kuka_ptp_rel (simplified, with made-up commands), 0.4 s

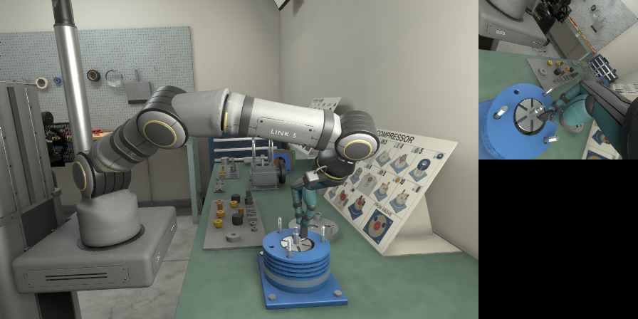R joints 41 57 42 56 -1 98 -120, 499 -90 126, -3 4 -100, -37 93 5, 0, tips 12 31 104, 20 42 106, 5 45 104. Torso joints 487. Base. Camera 363 -629 368, 2 98 -20, 100 -2 -4

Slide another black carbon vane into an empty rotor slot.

PTP_REL {A1 0.21, A2 0.41, A3 -0.21, A4 1.08, A5 -0.22, A6 -1.28, A7 -0.47}
GRIP(0.0)
